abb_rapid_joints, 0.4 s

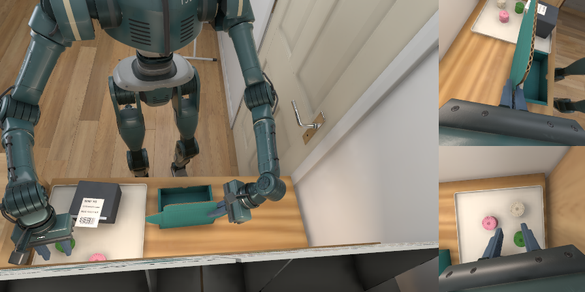R joints 26 38 -15 87 36 -86 16, 537 -387 117, 32 -5 -95, -12 -99 1, 38. L joints 55 7 -41 46 75 -84 -83, 565 25 128, -14 -62 -77, -98 22 -1, 2. Torso joints 494. Base. Camera 763 -159 875, -46 32 -83, 36 92 16
T_ROB_R: MoveAbsJ [26.3,37.9,-15.2,86.6,35.9,-85.9,16.4], vmax, fine, tool0;
T_ROB_R: g_MoveTo 38.1;
T_ROB_L: MoveAbsJ [54.7,7.3,-40.6,45.6,75.2,-84.3,-82.9], vmax, fine, tool0;
T_ROB_L: g_MoveTo 2.4;
Set_torso [494.1];
Set_base [0.0,0.0,0.0];

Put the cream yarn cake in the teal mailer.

T_ROB_R: MoveAbsJ [29.9,34.2,-16.6,72.6,32.6,-79.1,15.9], vmax, fine, tool0;
T_ROB_L: MoveAbsJ [54.6,7.3,-40.6,45.8,75.1,-84.3,-82.9], vmax, fine, tool0;
T_ROB_L: g_MoveTo 0.0;
Set_base [0.1,-0.1,0.0];
